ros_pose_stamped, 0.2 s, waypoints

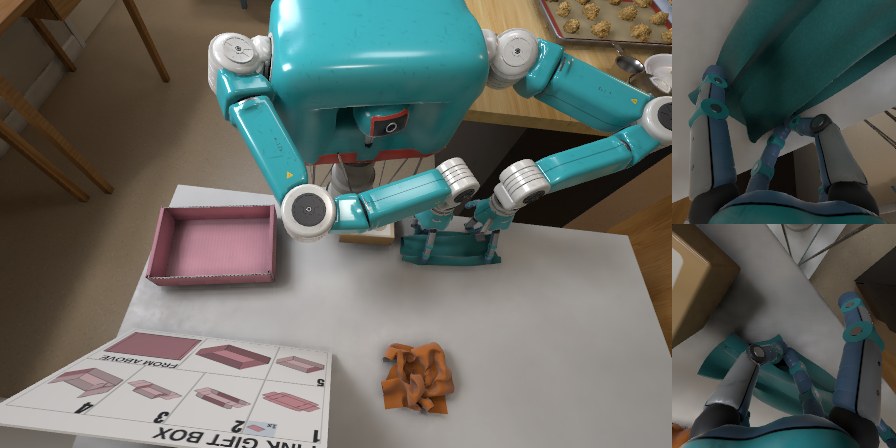R 292 120 774, 0 0 -100, 21 98 0, 0, tips 0 -5 124, 76 0 121, 0 7 124, -78 0 121. L 307 261 772, 0 1 -100, -2 -100 -1, 0, tips 0 10 122, 79 0 121, 0 2 122, -75 0 122. Base. Camera 619 -178 1488, -46 10 -88, 13 99 5
right_pose: {position: {x: 0.2922, y: 0.1200, z: 0.7737}, orientation: {x: -0.104, y: -0.995, z: 0.000, w: 0.001}}
right_gripper: {position: 0.0000}
right_thumb: {thumb_x: 0.0000, thumb_y: -0.0053, thumb_z: 0.1242}
right_index: {index_x: 0.0756, index_y: 0.0000, index_z: 0.1214}
right_middle: {middle_x: 0.0000, middle_y: 0.0073, middle_z: 0.1238}
right_ring: {ring_x: -0.0783, ring_y: 0.0000, ring_z: 0.1211}
left_pose: {position: {x: 0.3068, y: 0.2608, z: 0.7716}, orientation: {x: -1.000, y: 0.009, z: -0.001, w: 0.005}}
left_gripper: {position: 0.0000}
left_thumb: {thumb_x: 0.0000, thumb_y: 0.0095, thumb_z: 0.1219}
left_index: {index_x: 0.0787, index_y: 0.0000, index_z: 0.1209}
left_middle: {middle_x: 0.0000, middle_y: 0.0017, middle_z: 0.1220}
left_ring: {ring_x: -0.0754, ring_y: 0.0000, ring_z: 0.1219}
base: {forward: 0.0000, left: 0.0000, turn_left: 0.000}

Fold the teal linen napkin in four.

right_pose: {position: {x: 0.2923, y: 0.1199, z: 0.7720}, orientation: {x: -0.104, y: -0.995, z: -0.002, w: 0.003}}
right_thumb: {thumb_x: 0.0000, thumb_y: 0.0120, thumb_z: 0.1134}
right_index: {index_x: 0.0752, index_y: 0.0000, index_z: 0.1215}
right_middle: {middle_x: 0.0000, middle_y: -0.0145, middle_z: 0.1092}
right_ring: {ring_x: -0.0752, ring_y: 0.0000, ring_z: 0.1221}
left_pose: {position: {x: 0.3068, y: 0.2607, z: 0.7708}, orientation: {x: -1.000, y: 0.009, z: 0.000, w: 0.005}}
left_gripper: {position: 0.0001}
left_thumb: {thumb_x: 0.0000, thumb_y: -0.0015, thumb_z: 0.1156}
left_index: {index_x: 0.0784, index_y: 0.0000, index_z: 0.1211}
left_middle: {middle_x: 0.0000, middle_y: 0.0181, middle_z: 0.1102}
left_ring: {ring_x: -0.0753, ring_y: 0.0000, ring_z: 0.1217}
base: {forward: 0.0006, left: 0.0000, turn_left: 0.000}
